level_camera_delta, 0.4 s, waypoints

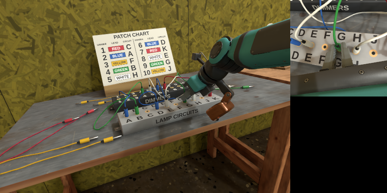R 133 242 571, -41 73 55, 80 0 60, 12. Camera 312, -4 36 93, 99 11 0

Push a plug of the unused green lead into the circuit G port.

R520440490490494492515
